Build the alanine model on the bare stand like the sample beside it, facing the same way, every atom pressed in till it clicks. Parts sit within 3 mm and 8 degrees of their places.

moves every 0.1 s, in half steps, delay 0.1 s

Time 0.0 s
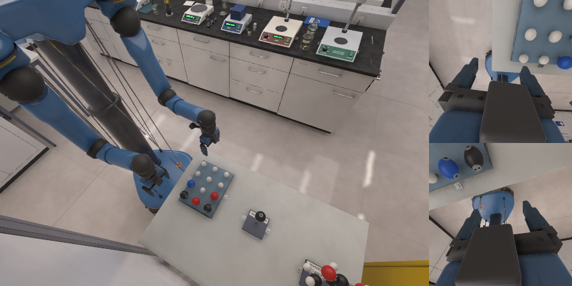C558 R416721328500600500442500419094e349687363 L477721379500600500442500419094e423682434

hold
R499502499497502497500 L492502506
R497504497491502492500 L484506515496502502500
R494506497484502485500 L469512528492504500500
R491506498478502477500 L458516543493504499500
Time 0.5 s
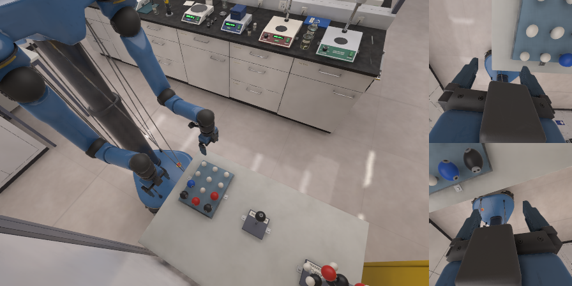C558 R416722327506600493440498420094e344688366 L474723382500600497441497420094e419684438

R485502502472500469500 L447522557496504499500
R478496507467496462460 L439524569496504499500
R472490507464494459460 L432526579
R465484503462494459473 L431524586501502499500
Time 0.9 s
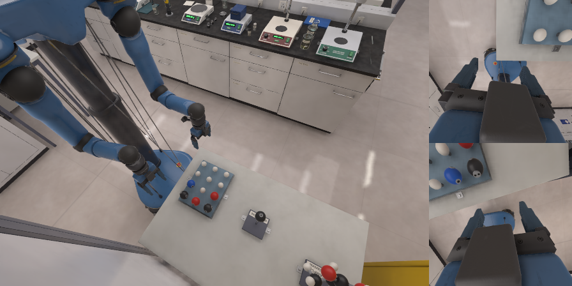C558 R411722328532590471441495419065e321686376 L461728397500600494439495421094e404688453

R463478493459496459500 L431522589506502497500
R462472482456498459500 L433522590507500498500
R467470480459500465500 L433520590508498500500
R477470484463498469500 L431518592510498498500
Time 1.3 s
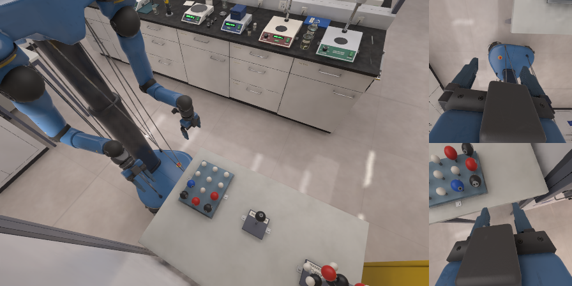C558 R403716326555565447440487421053e296677384 L446733417502600498438500421094e385686470

R487476491472496474500 L430516590510500498500
R491482498482496481500 L428516589508500500500
R497490500490496490500 L424514588508500500500
R500496500496498496500 L421512585508498500500
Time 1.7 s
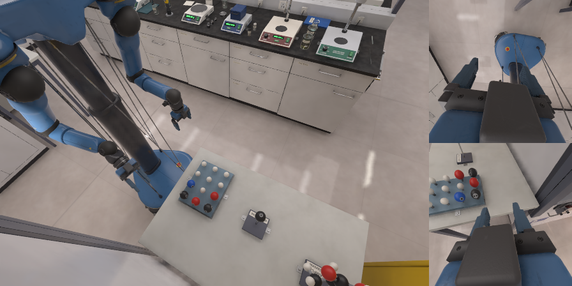C558 R401712325565548441441483421053e289672387 L430736437503600505439505421094e366677484

L418510580
L414508573503500503500
L415506560499498504500
L421504544493496502500
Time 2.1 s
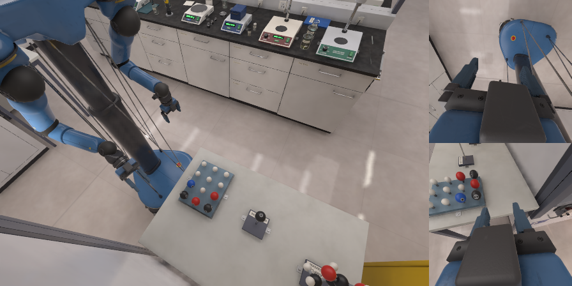C558 R401712325565547441440483421053e289672387 L412738453501600506439506421094e348661495

L435504527490496502500
L454502512492496503500e470456521
L473500502493496502500
hold
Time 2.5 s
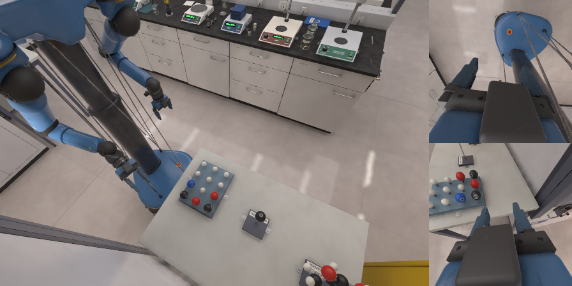C558 R401712325565547441440483421053e289672387 L401738456500600500442500419094e341650501

L500500500
hold
hold
B500498504
B501494513
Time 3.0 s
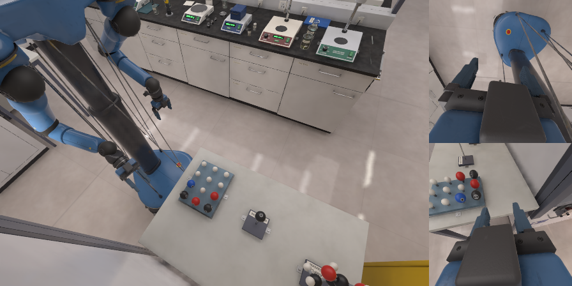C558 R401712325565547441441483421053e289672386 L400738456500600500442500418094e340650500

B502487525
B503481538
B504475549
B505471558
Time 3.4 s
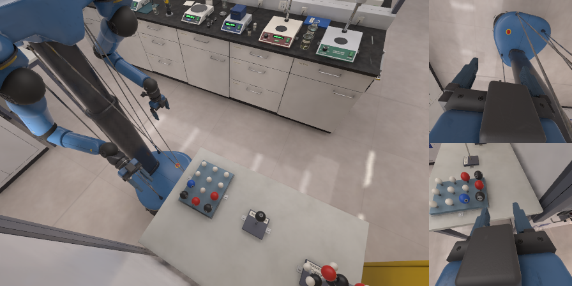C558 R407712324570547447448483416053e290672373 L395739455500600500450500414094e329650491

B505468565
B506466571
B507464574
B507463575
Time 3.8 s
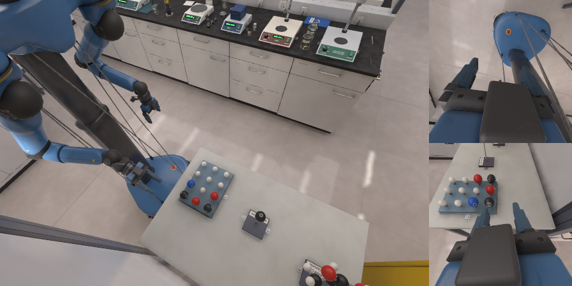C558 R420712324580547462466483407053e296672347 L381738449500600500468500405094e309650471

B507464574
B506466571
L500500500 B506469565
B505473557
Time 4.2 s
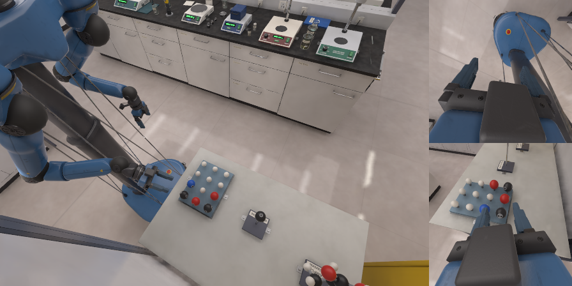C558 R435712326586547481487483402053e308672322 L369738440500600500490500400094e294650446

B504477548
B502482537
B501488524
B501495511
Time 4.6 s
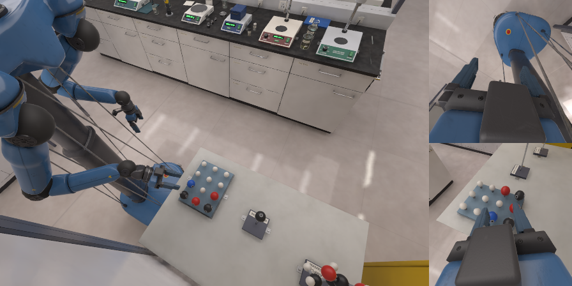C558 R444712330588547493501483401053e317672310 L363738434500600500504500400094e288650432

hold
hold
hold
hold
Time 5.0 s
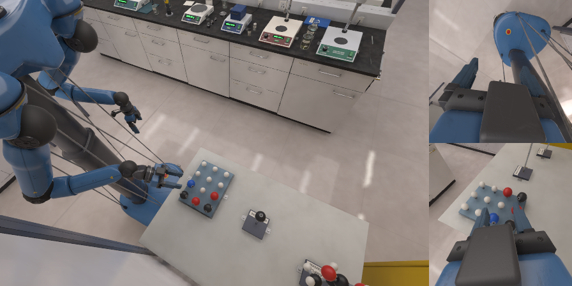C558 R444712331588547493502483401053e318672310 L363739434500600500504500400094e288650431

hold
R494508492503504503500
R485518489506510508500
R475528485509516514500
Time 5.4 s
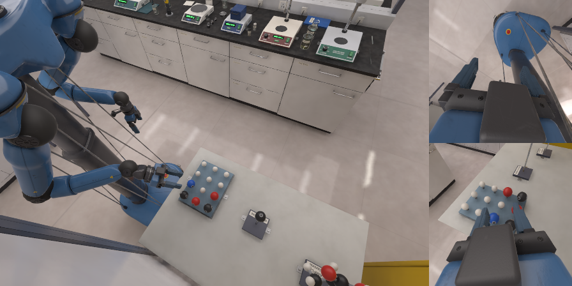C558 R443714329587549492500485401053e317672309 L363738433500600500504500400094e288650431

R468538484512522517500
R468548487515528519500
R473554488516532523500
R485554489518530522500
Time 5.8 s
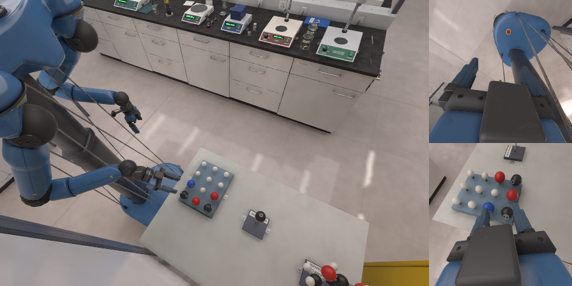C558 R437723326577561483483493402053e320672305 L362739434500600500504500400094e288650431

R498548490515526516500
R507536493507518510500
R511522494504508504500
R510512495
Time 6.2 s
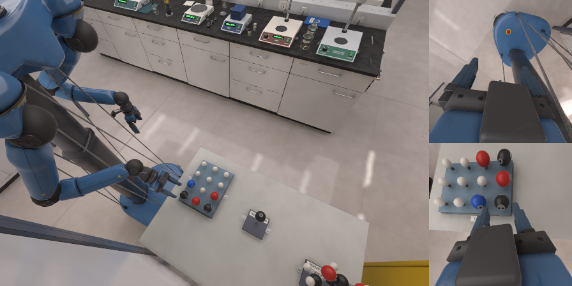C558 R437732324567570477467500405053e325676309 L363739433500600500505500400094e288650431

R504506498
hold
hold
hold
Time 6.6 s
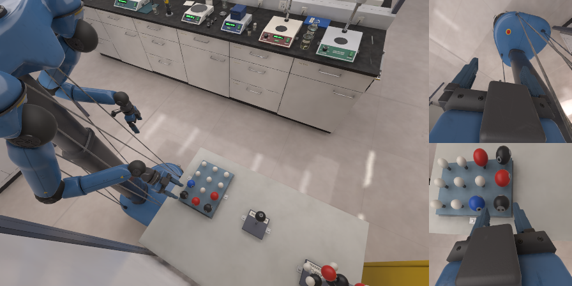C558 R438733324567571477467500406053e325676310 L362739433500600500505500400094e288650431

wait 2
R500500500
R501502499
R511512494
R521520489499500501500
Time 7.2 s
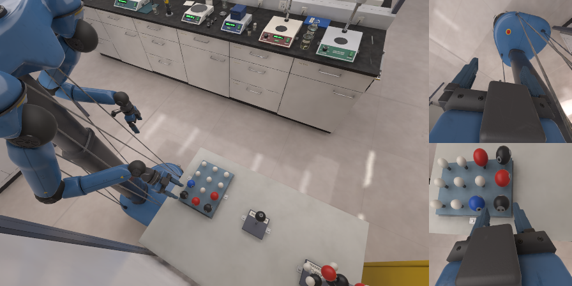C558 R438734324567571477467500406053e325677311 L363739433500600500504500400094e288650431

R525526488
R522524491
R517518494
R513512495500500500460
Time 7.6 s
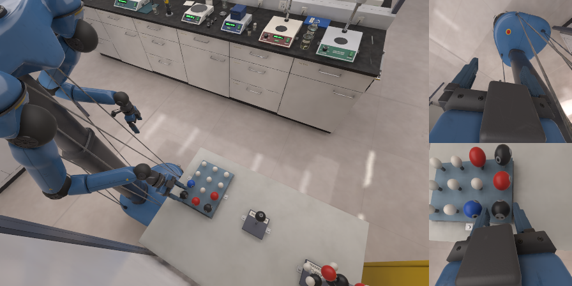C558 R443739321567571477467500406053e329679316 L363739434500600500504500400094e288650431

R506506497500500500460
R501502499500500500460
hold
hold
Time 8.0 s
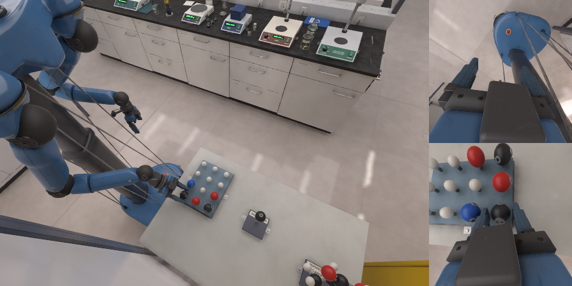C558 R444740321566571476467499406047e330680317 L363739433500600500504500400094e288650431

R499500501500500500460
R499498501500500500490
R500490500500500500490
R500480500500500500490
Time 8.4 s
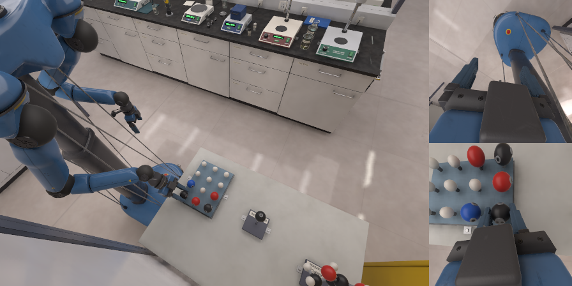C558 R444740321566571476467499406040e329679317 L363739433500600500504500400094e288650431

R500470500
R503462500
R511452497
R524444492500502500500
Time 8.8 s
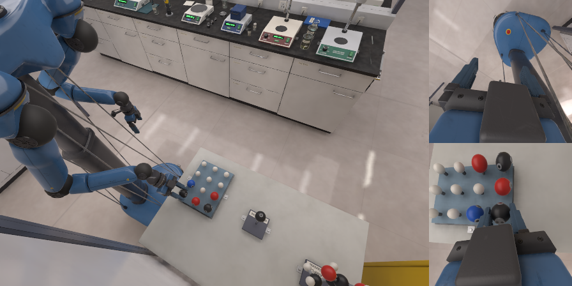C558 R445731321566571477467499406040e329679317 L362739433500600500504500400094e288650431

R548440487
R569440479500504500500
R585442475
R595444471
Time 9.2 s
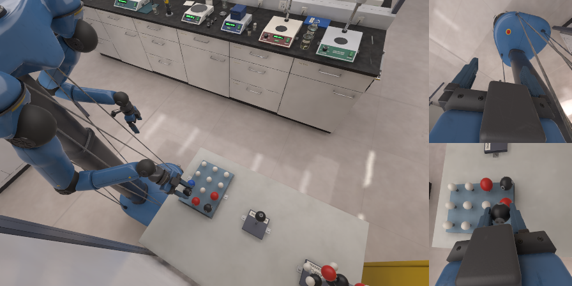C558 R456720317566571475465500406040e341684323 L362739433500600500505500400094e288650431

R599446466500502500500
R598450465
R598452465
R598452462
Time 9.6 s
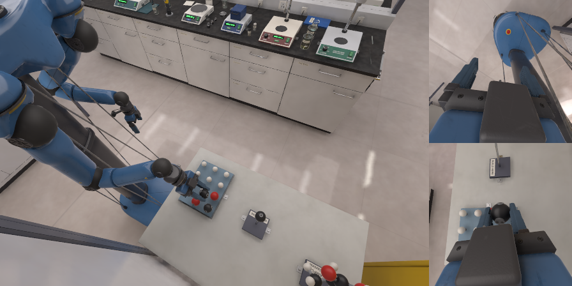C558 R478709310566571475464500407040e365688326 L363739433500600500504500400094e288650431

R596452461
R597452459500498500500
R599454458
R597458457
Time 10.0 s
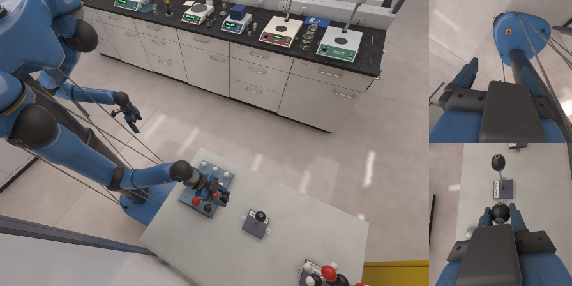C558 R500698301566571475465500406040e390685323 L363739433500600500504500400094e288650431

R599462455500498500500
R597468457
R586478463500498497500
R571490470
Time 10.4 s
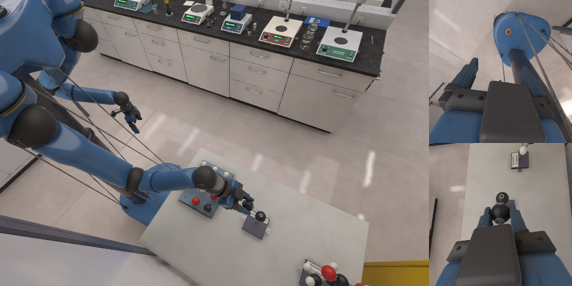C558 R521691291566571476466500406040e411676318 L363739433500600500505500400094e288650431

R545504484
R520516494
R504516498
R500510500
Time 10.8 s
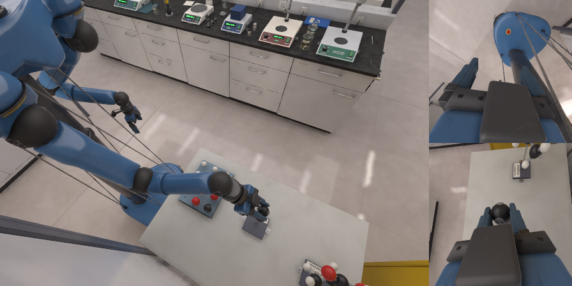C558 R530692288567571477467500406040e415673316 L363739433500600500504500400094e288650431

hold
hold
hold
hold
hold
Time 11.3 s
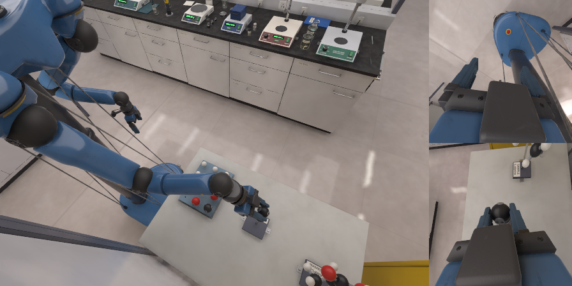C558 R530693288567571477467500406040e415673316 L363739433500600500504500400094e288650431

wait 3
R499502499
R497504497499500501500
R497506497
R500506500
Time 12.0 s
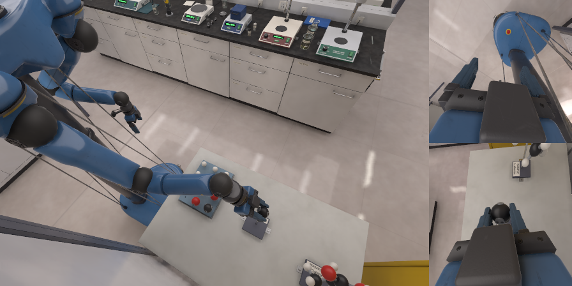C558 R529694287566571476467499406040e415674316 L363739433500600500504500400094e288650431

R500508500
R500512500
R500518500
R500520500
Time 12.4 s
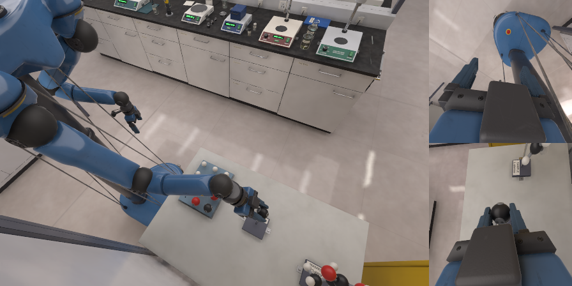C558 R530697287566571476467499406040e414674316 L363739433500600500504500400094e288650431

R499524501
R499532501
R500540500
R500544500
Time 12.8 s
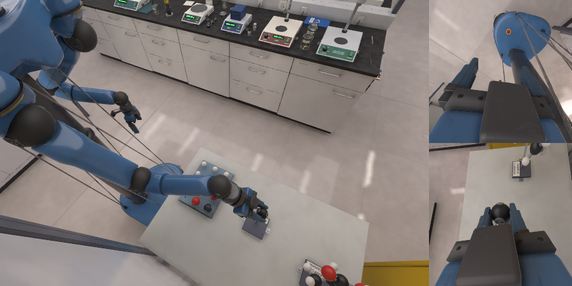C558 R529697287568569475467499406040e414674317 L362739434501600500504500400094e288650431

hold
hold
R500530500
R499518501
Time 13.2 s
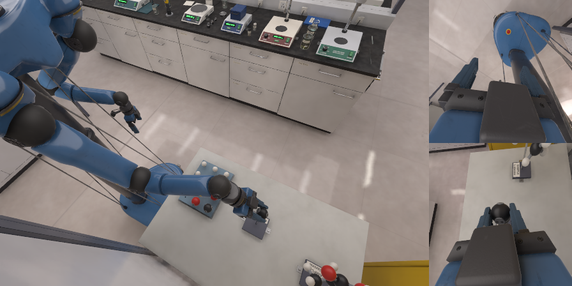C558 R530697287569568475467499406040e414674317 L362739434501600500504500400094e288650431

R499508501
R499504501502498504513
R499502501
hold
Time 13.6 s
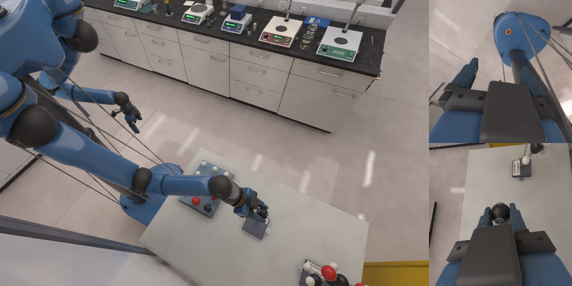C558 R529698288567570476467499406047e414675317 L363739433500600500505500400094e288650431

hold
R500498500500500503500
hold
R500498500500500500500
